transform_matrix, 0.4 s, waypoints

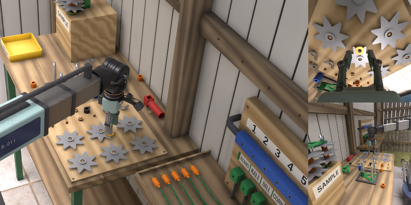R 331 -581 26, 0 0 -100, -71 71 0, 43. Base. Camera -866 -1 1184, 67 -41 -62, -46 -88 10
matrix: -0.705 -0.709 0.001 0.331 -0.709 0.705 0.003 -0.581 -0.003 0.001 -1.000 0.026; gripper: 0.043
base: 0.000 0.000 0.000

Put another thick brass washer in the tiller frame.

matrix: -0.698 -0.716 0.000 0.331 -0.716 0.698 0.003 -0.581 -0.002 0.002 -1.000 0.001
